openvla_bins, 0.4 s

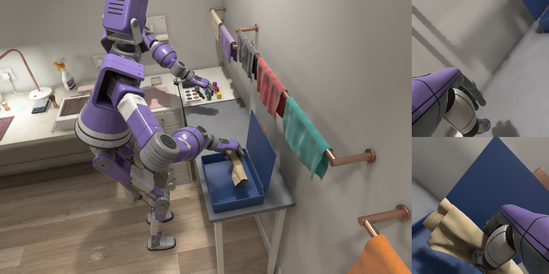R 123 95 1269, 33 75 57, 92 -38 -3, 5, tips 15 36 123, 20 55 124, 4 57 125, -13 62 121. L 3 -229 1664, 32 69 65, -92 5 40, 23, tips 15 -28 124, 21 -66 125, 4 -66 125, -13 -67 122. Base. Camera 1757, -6 -75 -65

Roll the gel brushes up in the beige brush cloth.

151 140 136 129 135 120 0 128 128 128 128 128 128 128 128 128 128 128 128 128 128 128 128 128 128 63 128 128 128 128 128 128 128 128 128 128 128 128 128 128 128
